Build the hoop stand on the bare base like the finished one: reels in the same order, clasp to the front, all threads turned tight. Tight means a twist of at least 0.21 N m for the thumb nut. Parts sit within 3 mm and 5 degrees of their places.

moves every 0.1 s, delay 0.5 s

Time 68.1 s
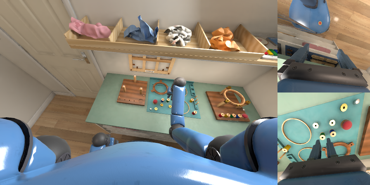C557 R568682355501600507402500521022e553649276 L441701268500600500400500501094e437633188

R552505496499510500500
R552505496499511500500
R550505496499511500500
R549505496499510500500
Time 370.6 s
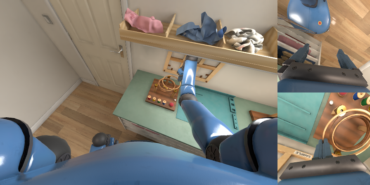C557 R587663389500600500403500474005e567622313 L441701268500600500400500501094e436633188

R492504505500492501500
R496503502501496500500
hold
R500500500
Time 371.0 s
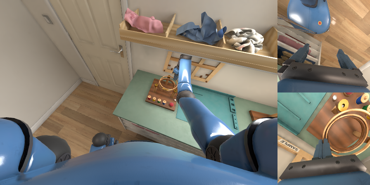C557 R580664394500600500414500449005e563619317 L441701268500600500400500501094e436633188

hold
hold
hold
R500501500
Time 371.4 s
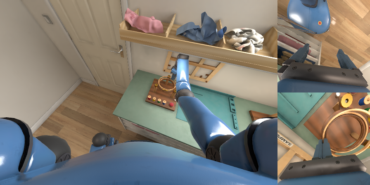C557 R576666396500600500420500439005e562617318 L441701268500600500400500501094e437633188

R501503500
R501504500
R500504500
R500504500
R500504500
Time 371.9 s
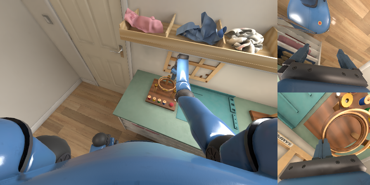C557 R576666396500600501420500440005e562617318 L441701268500600500400500501094e437633188

R500504500
R500504500
R500503500
hold
